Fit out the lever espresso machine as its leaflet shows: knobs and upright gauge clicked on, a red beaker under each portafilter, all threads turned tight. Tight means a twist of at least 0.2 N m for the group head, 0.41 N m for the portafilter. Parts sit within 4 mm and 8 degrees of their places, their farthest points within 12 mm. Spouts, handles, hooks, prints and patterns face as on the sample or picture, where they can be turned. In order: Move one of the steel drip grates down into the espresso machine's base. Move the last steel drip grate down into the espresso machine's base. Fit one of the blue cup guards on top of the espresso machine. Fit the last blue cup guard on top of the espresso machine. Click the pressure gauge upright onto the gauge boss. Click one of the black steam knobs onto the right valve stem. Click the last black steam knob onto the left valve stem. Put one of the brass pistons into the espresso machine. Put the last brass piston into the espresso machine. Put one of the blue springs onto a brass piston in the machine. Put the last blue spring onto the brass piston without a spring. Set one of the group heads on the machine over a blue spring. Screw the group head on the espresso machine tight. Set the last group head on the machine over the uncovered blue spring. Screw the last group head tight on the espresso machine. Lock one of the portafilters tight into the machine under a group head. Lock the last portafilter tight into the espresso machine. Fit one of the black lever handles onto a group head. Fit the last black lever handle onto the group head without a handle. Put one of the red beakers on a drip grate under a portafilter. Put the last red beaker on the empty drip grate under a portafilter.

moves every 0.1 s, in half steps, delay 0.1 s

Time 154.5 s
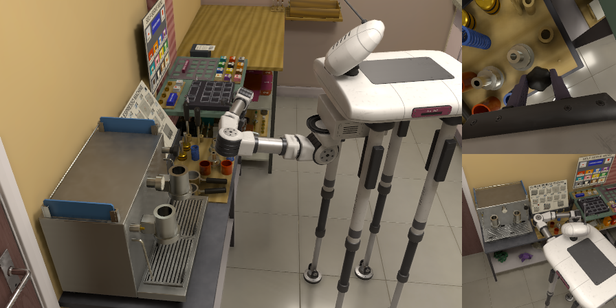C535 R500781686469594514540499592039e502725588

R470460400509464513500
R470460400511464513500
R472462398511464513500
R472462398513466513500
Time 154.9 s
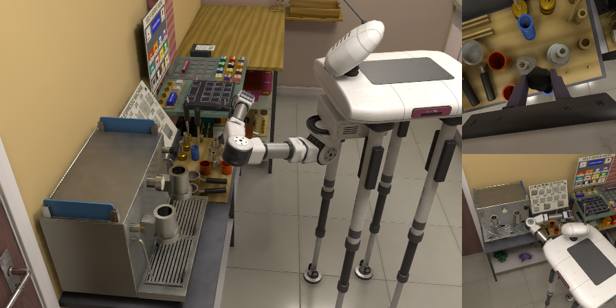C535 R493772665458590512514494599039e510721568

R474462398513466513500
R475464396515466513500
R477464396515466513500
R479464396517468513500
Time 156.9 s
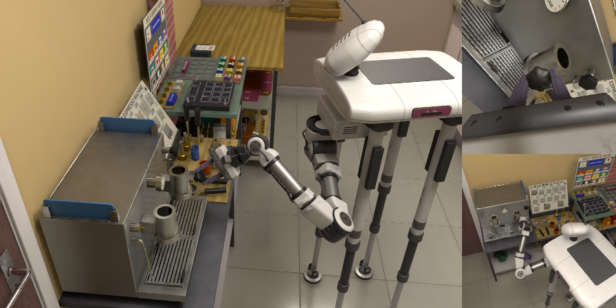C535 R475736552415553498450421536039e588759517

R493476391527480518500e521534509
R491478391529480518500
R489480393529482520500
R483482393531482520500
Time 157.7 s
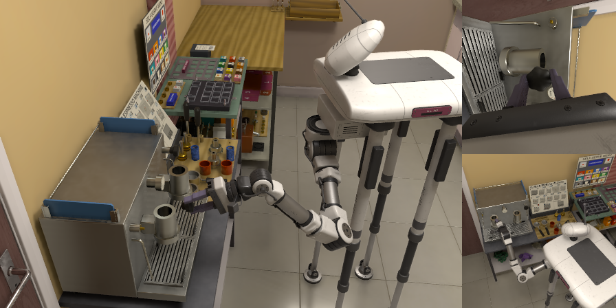C535 R469727506405530493471406484039e589772521

R439502412537486524500
R434508430533488522500
R433510448527490518500
R442506472515494511500
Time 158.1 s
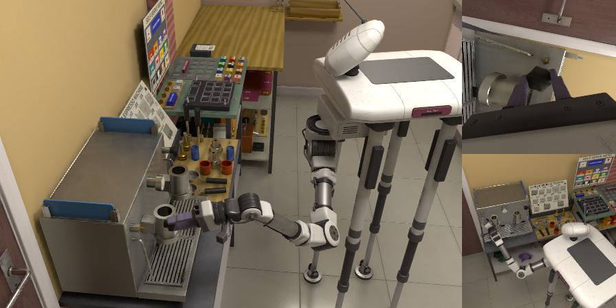C535 R457728487402517490489410457039e578775522

R456502493506498504500
R478498503
hold
hold
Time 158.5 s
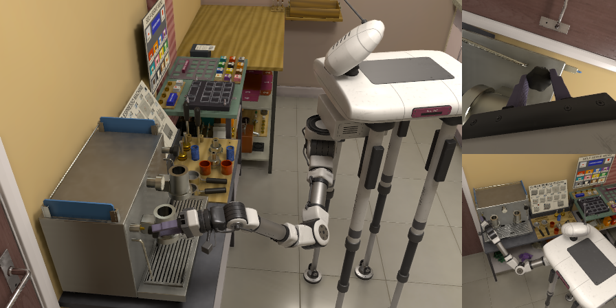C535 R447729484402513489494413450039e571774523

hold
hold
hold
R500500502
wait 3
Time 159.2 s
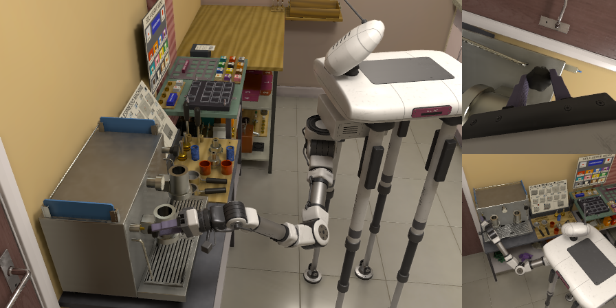C535 R447729484402513489494413451039e571774523

R496494498498500502500
R492490495496500504500
R486492497
R484496499
R482500503498500500500
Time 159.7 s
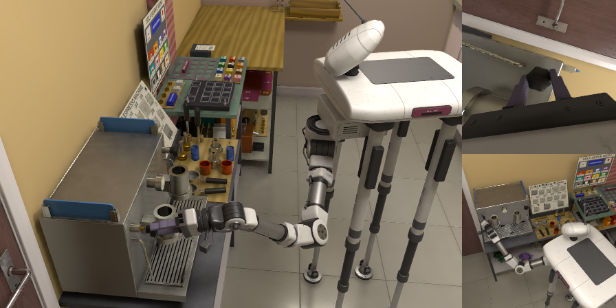C535 R446727484401511488496412452039e570773523

R484500503
hold
hold
R496500500
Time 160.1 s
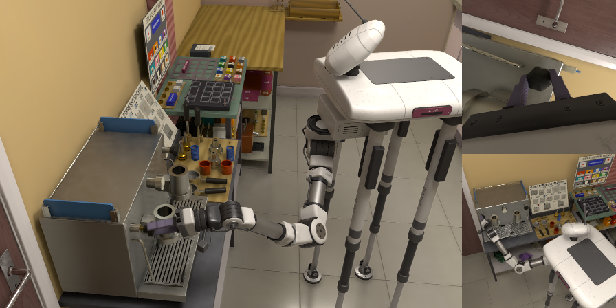C535 R444727484401512489495412453039e569772523

R504502500
R514504501
R520506501500500498500
R516506501
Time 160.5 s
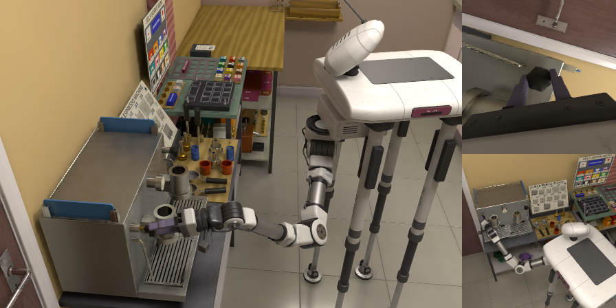C535 R446728484401511488495412453039e570773523

hold
hold
hold
R494496500
R486492497
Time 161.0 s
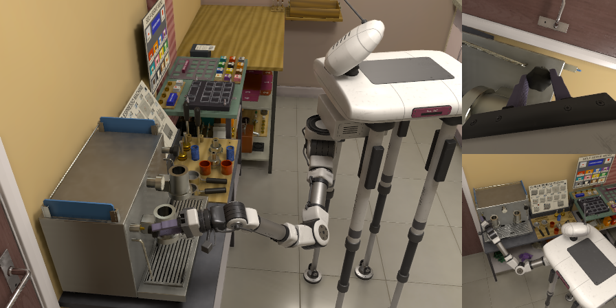C535 R447728484401512488494412453039e571774523

R482494499500498502500
R484498501
R484500503
R486498501
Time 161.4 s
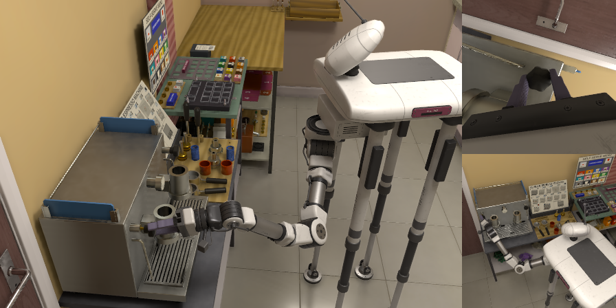C535 R444727484401512488496412453039e569773523

R488500501
hold
hold
hold
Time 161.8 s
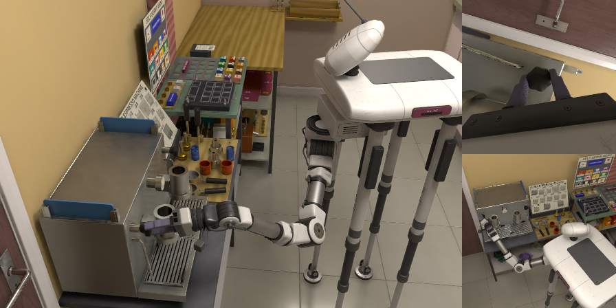C535 R442727484401512488496412453039e567772523

R486500501
R476500502
R490500501500500500500e500490496
R502500498e508492495
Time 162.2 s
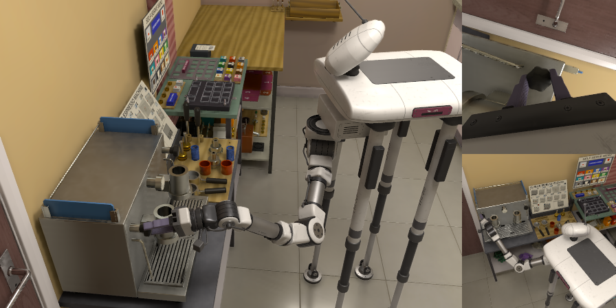C535 R442727484401511488496412453039e567772523

R506500498e506498498
hold
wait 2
R504500498500500498513
hold
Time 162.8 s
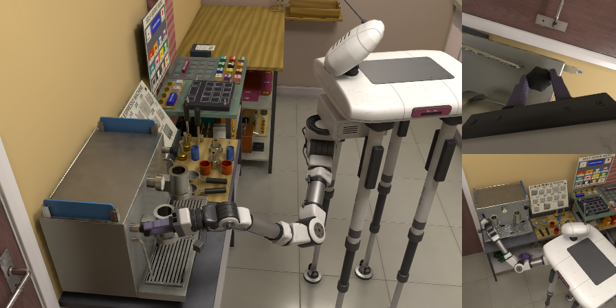C535 R442727484401511488496412453039e568772523

hold
hold
hold
hold
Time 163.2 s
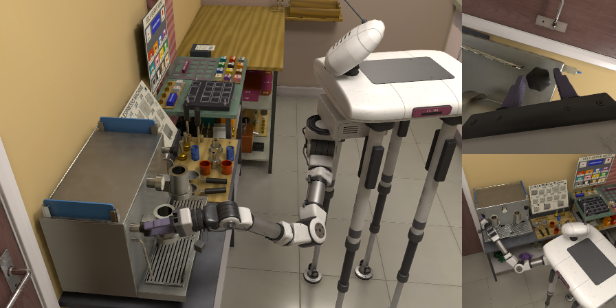C535 R442727484401511488496412453052e568772523

R512498503
R532496506
R555496514496502498481
R570498527490502493500
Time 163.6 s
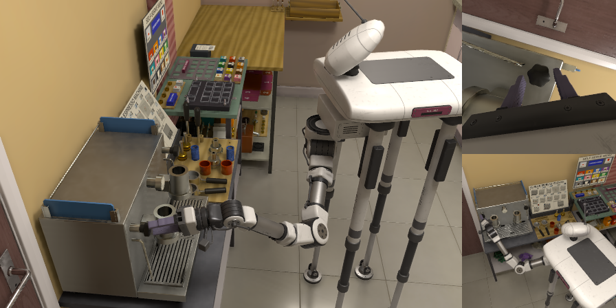C535 R447727485401512488495412453052e570773523

R577504545481504485500
R574514567469506478500
R567520580462510472500
R556522590460512469500
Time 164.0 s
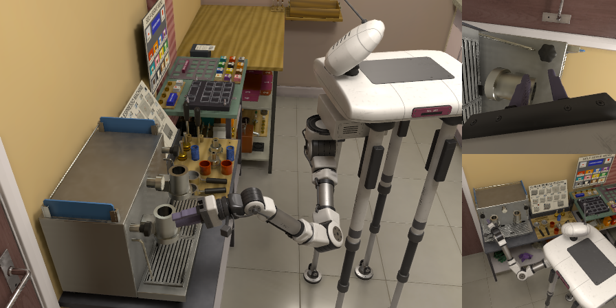C535 R463729496403521488484406469033e583776522

R548522591458516469500
R540524595458518467500e539468488
R532524598458520467500e529458486
R528522600460522467500e517452485
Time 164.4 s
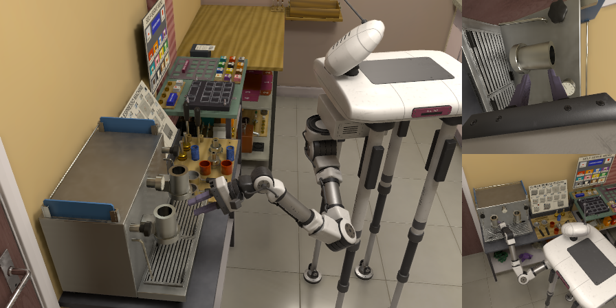C535 R473734515408538488461408501033e593773521

R522520602462522470500e507444484
R515520605464524470500
R509518609466526470500
R501514608468526472500
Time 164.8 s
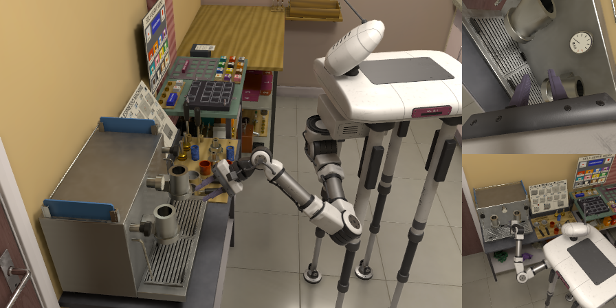C535 R477738537417555490445423533033e595762518

R495512608470528472500
R489514610472528474500
R485512609474528474500
R481512607476528474500
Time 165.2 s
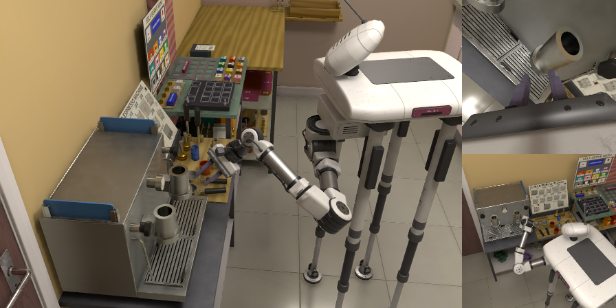C535 R476741560427568491442445560033e584746516

R479512607475530476500
R475514605477530477500
R473516605477532477500
R473516605479534477500
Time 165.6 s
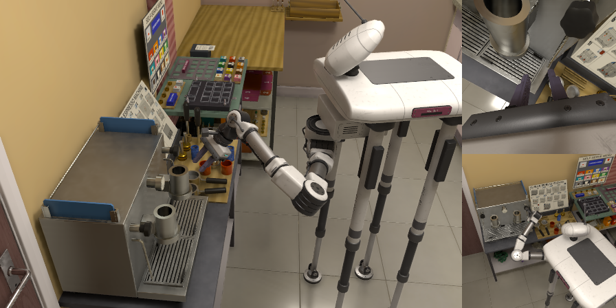C535 R472744583438578492449468580033e564731520

R473516605481534477500
R471518604482534475500
R469520604482536475500
R471522602483538477500
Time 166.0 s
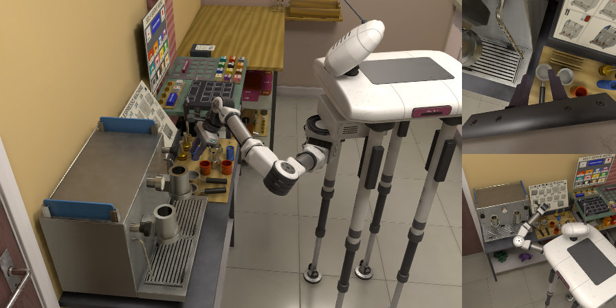C535 R466748605452587494468489594033e542720531

R471522602487540477500
R471522602488540475500
R471524602488542475500
R471526602490542475500e426512593
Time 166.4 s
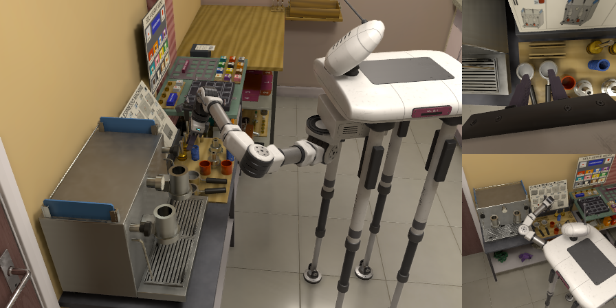C535 R460753627467594496496503600033e524716549

R472526600493542478500
R470528600495544478500
R472528600496544476500
R472530600498544476500
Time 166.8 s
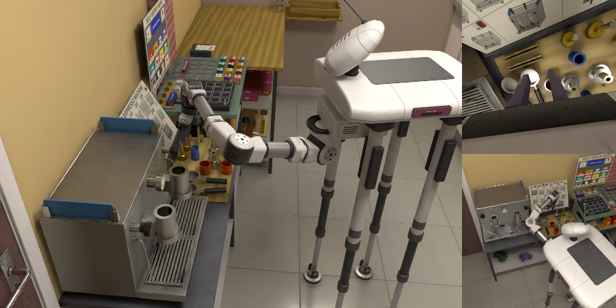C535 R454759649483599498528507596033e509719569

R474532595499542480500
R477532583501538482500
R482530561501528486500
R488528535501516492500
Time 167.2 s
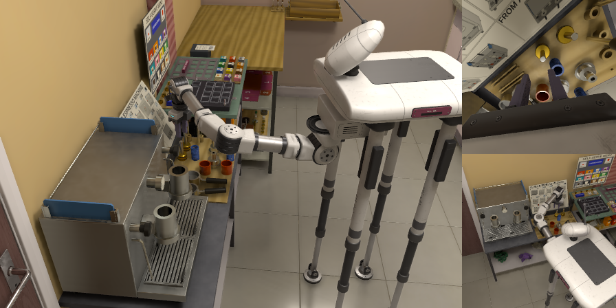C535 R449765668498600500556501583033e501723592

R495522514
R498512504502502500500
hold
hold
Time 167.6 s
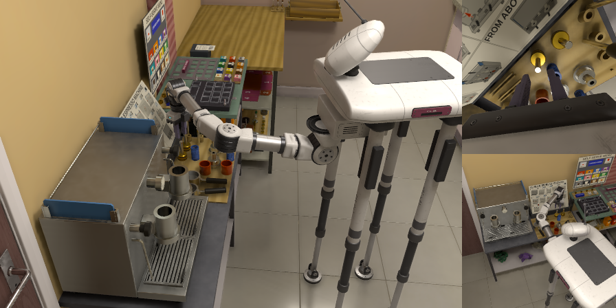C535 R448769671501600500560499580033e500726598

hold
R500512500500500502500
R498528498
R498538498
R500536500
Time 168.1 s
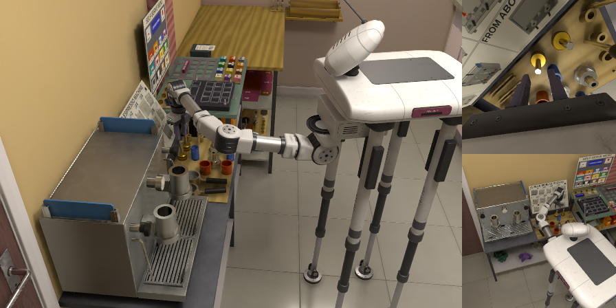C535 R448772671500600500560500580033e500727597

R500530500
R500524500
R500516498
hold
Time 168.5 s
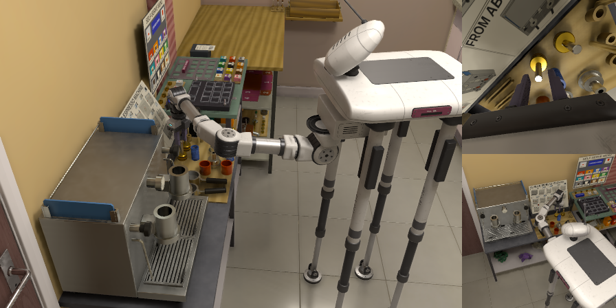C535 R448778671500600500560500580033e499731597

hold
R500498500500500500467
hold
hold
hold
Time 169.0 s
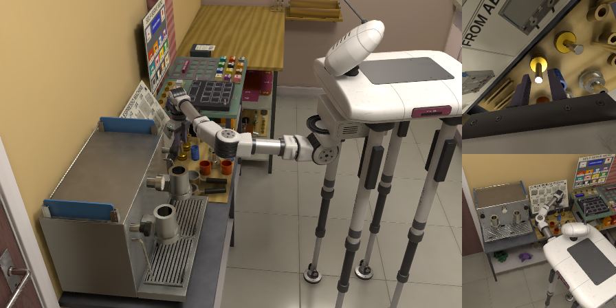C535 R448779671500600500560500580024e499731596

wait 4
R500498500
R500490500e500492500
R500478500e498482502
R500464500e500466500
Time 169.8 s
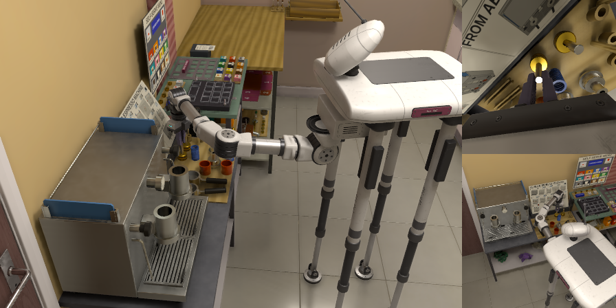C535 R448779671500600500560500580013e499730596

R500454500e500458502
R500446500e500452502
R500446500e500452502
R500452500e500454502
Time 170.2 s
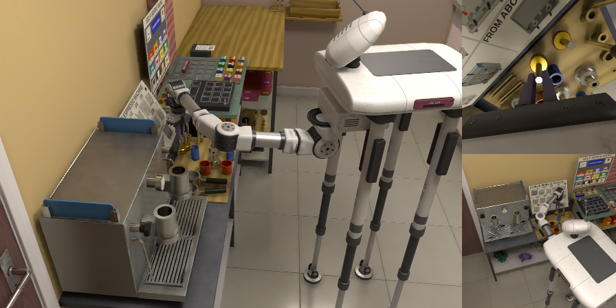C535 R448769671500600500560500580013e499722597

R500462500e500460500
R500460500e500460500
R500460500e500462500
R500462500e500462500
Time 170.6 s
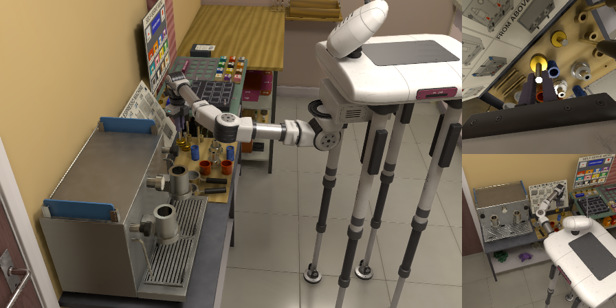C535 R448760671500600500560500580013e499713597

R500464500e500462500
R500462500e500462500
R500460500e500462500
R500458500e500460500
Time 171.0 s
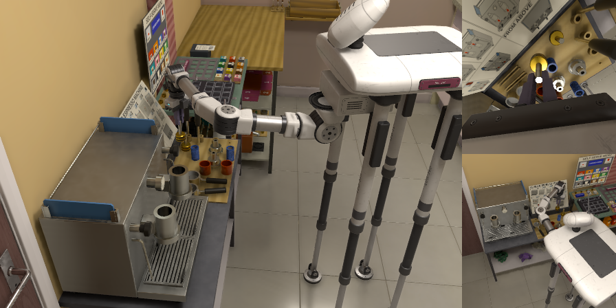C535 R448752671500600500560500580013e499705597

R500458500e500458500
R500458500e500458500
R500458500e500458500
R500456500e500458500
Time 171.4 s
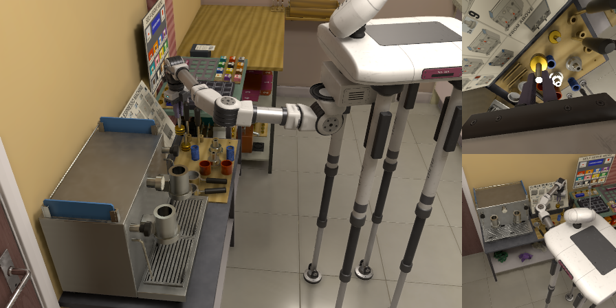C535 R448743671500600500560500580013e499696597

R502458500e500458500
R502464500e500462500
R500474500e500468498
R498484500
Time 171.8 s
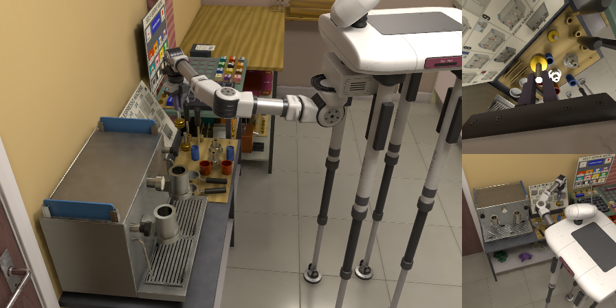C535 R448735671500600500560500580013e499688597

R500494500
hold
hold
hold
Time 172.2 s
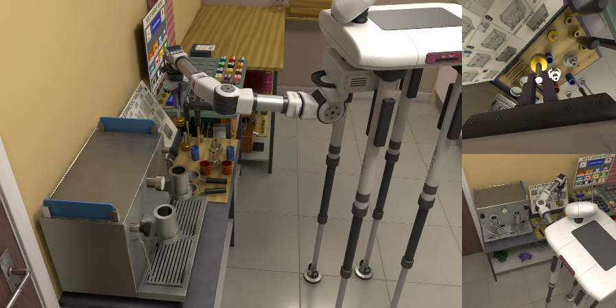C535 R448733671500600500560500580013e499686597

R500496496
R501488478
R505476456
R510464431
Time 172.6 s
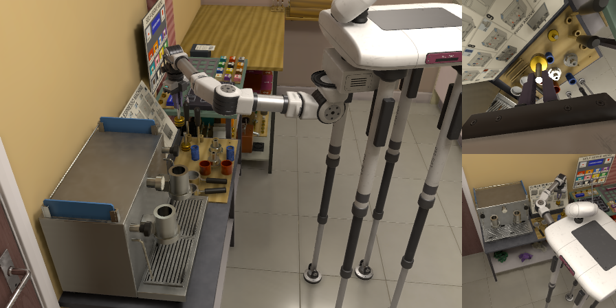C535 R448733669500600500560500580013e500685595

R512458413
R512456403
R514456399
R514454399e539462418
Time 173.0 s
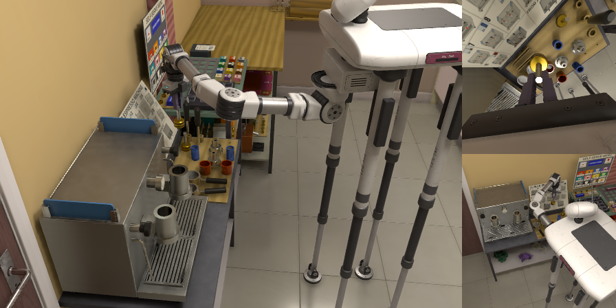C535 R450725652500600500560500580013e503681580

R514454399e543454425
R512454401
R512454401
R510452400
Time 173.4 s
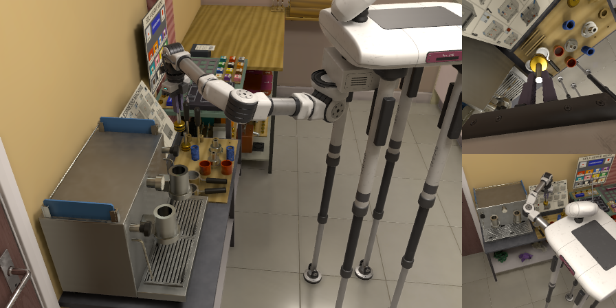C535 R453715630500600500560500580013e512674563

R512452401
R510454400
R510456398
R510460398e555466457
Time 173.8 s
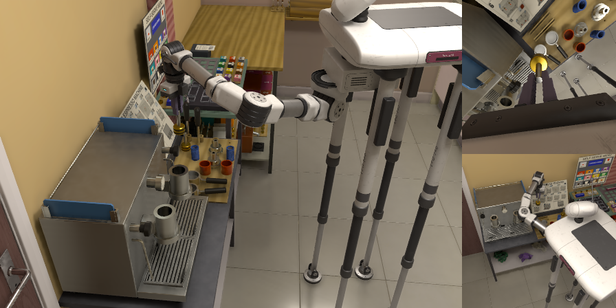C535 R455706609500600500560500580013e521670551

R511464396e555466461
R509472394e548484463
R509484392e544500463
R509502390
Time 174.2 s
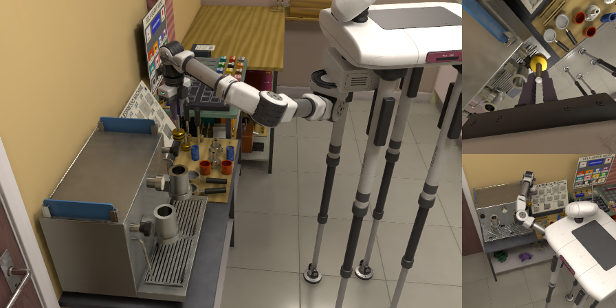C535 R457698587500600500560500580013e532665542

R509514394
R508526408
R505536426
R503538454
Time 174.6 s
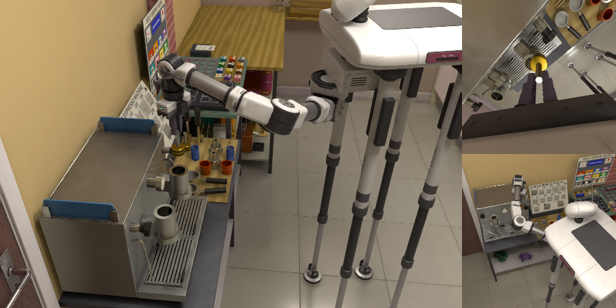C535 R458701565500600500560500580013e540668535

R501532478
R500516494
R500504500
hold
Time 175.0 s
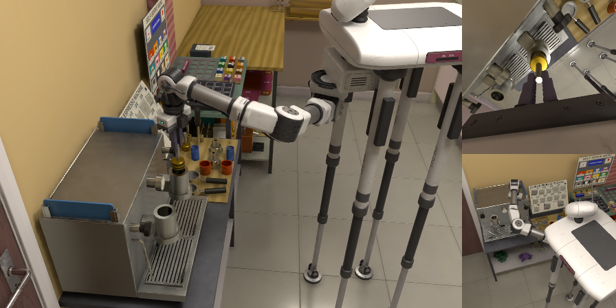C535 R459707558500600500560500580013e543671532

hold
R500508500
R498518502
R498524500
R498526500
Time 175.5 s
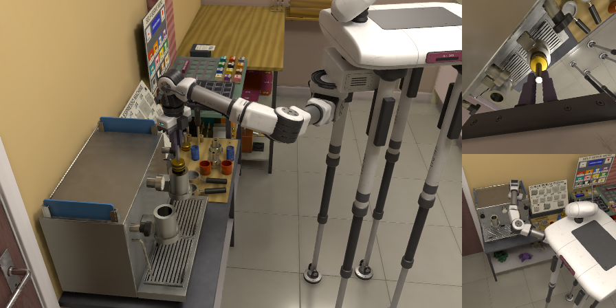C535 R458709558500600500560500580013e542672532

R500526500
R500526500
R500530500
R500530500
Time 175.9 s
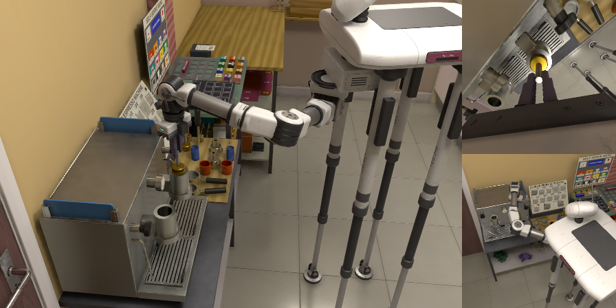C535 R458714559499600500560501580013e543675531

R500520500
hold
hold
hold
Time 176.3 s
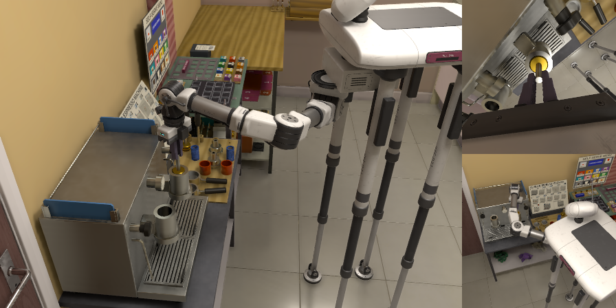C535 R458718559499600500560501580013e543677530

R500522500
R500540500
R500554500
R500556500
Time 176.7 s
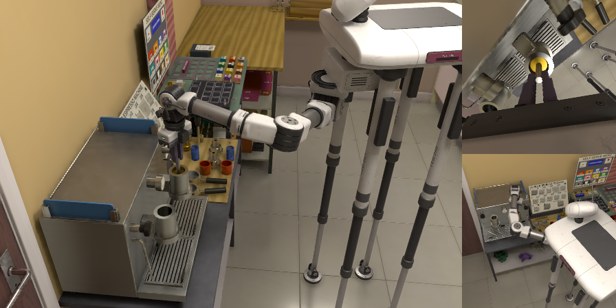C535 R458723559499600500560501580013e543678530

R500552500
R500544500
R500528500
hold
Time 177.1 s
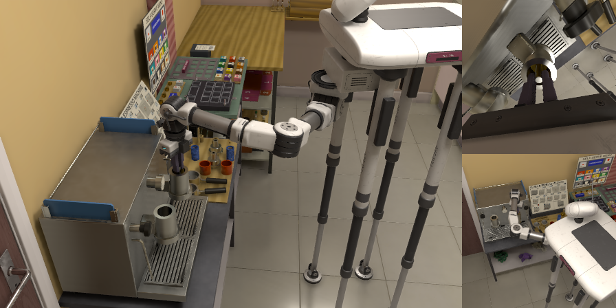C535 R458731558499600500560501580013e543683529

hold
R500508500500500500500
R500502500500500500513
R500500500
hold
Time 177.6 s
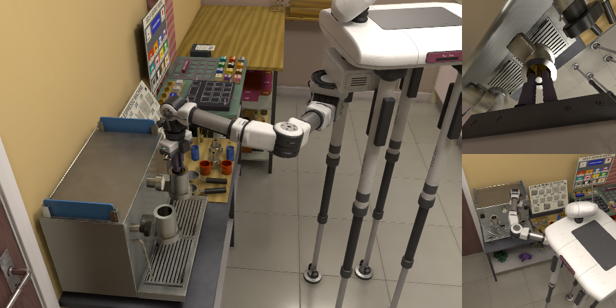C535 R458731558499600500560501580013e543683529

hold
hold
hold
R500496500
R500482500
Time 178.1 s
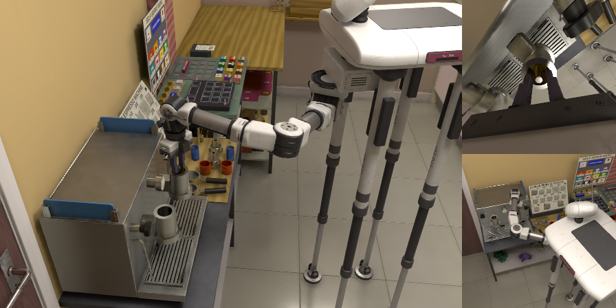C535 R458731558499600500560501580026e544683529

R502466504
R507462516500496500500
R514470533500494500508
R520484557500488500500
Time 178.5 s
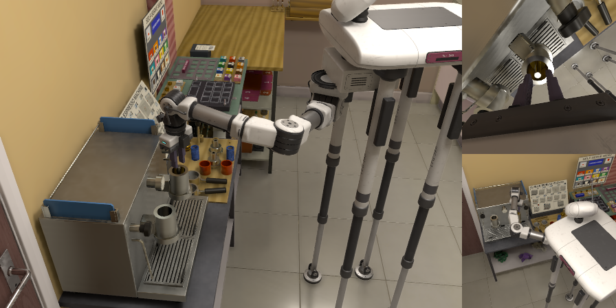C535 R459725560499600500559501581026e544680529

R527496582500484500500
R528506598500482500500
R523514604500482500500
R513522605500484500500
